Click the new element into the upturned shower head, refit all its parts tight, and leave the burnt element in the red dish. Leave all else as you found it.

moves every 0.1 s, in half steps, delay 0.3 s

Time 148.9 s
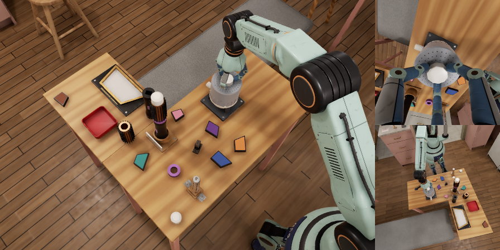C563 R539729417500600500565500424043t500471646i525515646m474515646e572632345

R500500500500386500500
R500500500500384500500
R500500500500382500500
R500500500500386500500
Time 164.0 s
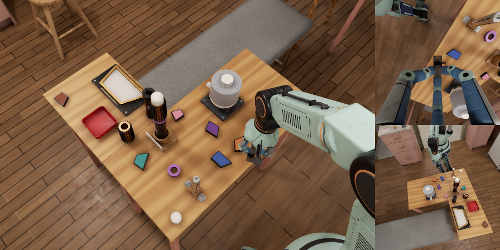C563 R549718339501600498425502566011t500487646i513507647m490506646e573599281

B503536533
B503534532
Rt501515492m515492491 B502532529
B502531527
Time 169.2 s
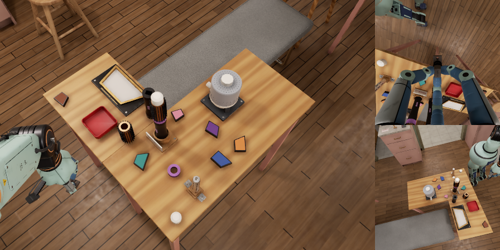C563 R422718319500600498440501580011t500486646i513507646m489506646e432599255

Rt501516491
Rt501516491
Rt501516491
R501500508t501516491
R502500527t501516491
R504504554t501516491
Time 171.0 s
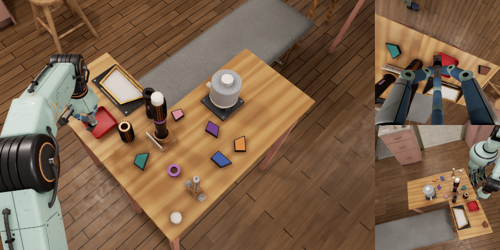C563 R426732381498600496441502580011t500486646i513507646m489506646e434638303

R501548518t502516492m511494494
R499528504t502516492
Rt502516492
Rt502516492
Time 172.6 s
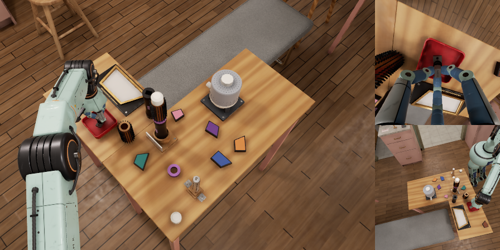C563 R425755391500600498441501580011t500487646i513507646m489506646e433660313

R500504500t502516491
Rt502516491
Rt502516491
R500504500500498500500t501509496i490491494m506497497
Rt500501500i499499500m501500500
R500502500500496500500t500498500i502501500m498501500
R500502500500494500500t500496500i503502500m497502500
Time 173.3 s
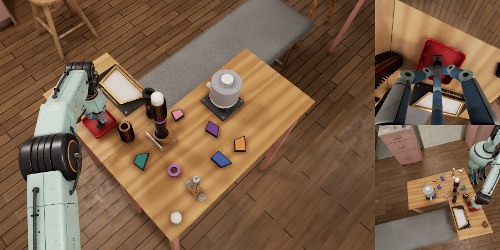C563 R425756391500600498440501580011t500486646i513507646m489506646e433660313

R500498500t500491500i507504500m491505500
R500490500503500500500t500477499i520511499m480512500
R500476500t500470500i527515500m473516501
R500460497t500473500i525515500m474516500
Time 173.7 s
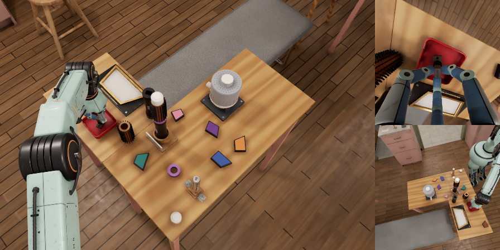C563 R425756391500600498438501578017t500483646i515509647m487507646e433660313

R502442491500502500500t500484500
R504426478
R506420456
R508420431500502500500
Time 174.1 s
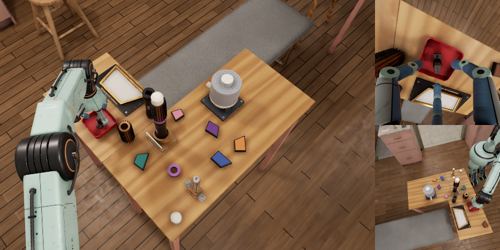C563 R425747391500600500439500579084t500449647i543525647m458525647e433653311

R511432407
R513450389498502499500
R514466390
R512482413
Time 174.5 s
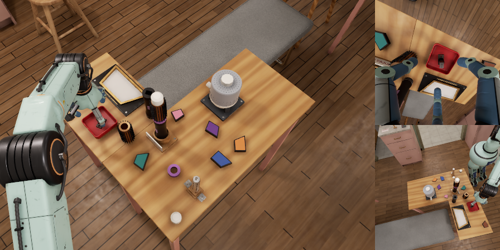C563 R426732379500600501439499580089t500447646i546527647m455526646e433631299

R507492442
R501498476497502500500
R499500494
R502502501498500499500
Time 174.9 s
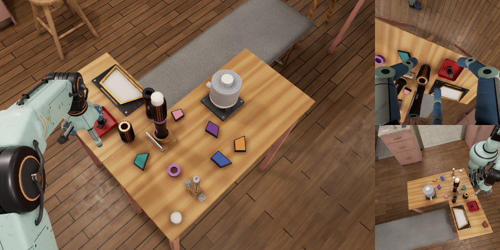C563 R429726357500600501440499580089t500447646i546527647m454527646e434616285

hold
R500500500
hold
hold
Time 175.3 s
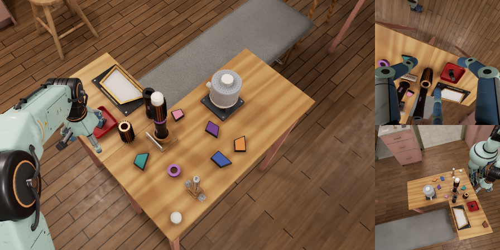C563 R430726357500600500440500580089t500447646i546527647m454527646e434616285

hold
hold
hold
hold
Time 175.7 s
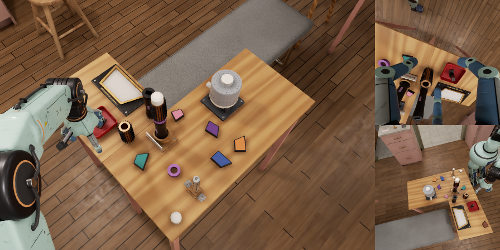C563 R429726357500600500440500580089t500447646i546527647m454527646e434616285

hold
hold
hold
hold
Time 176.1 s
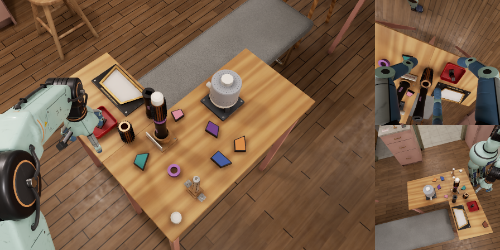C563 R429726357500600500440500580089t500447646i546527647m454527646e434616285

done
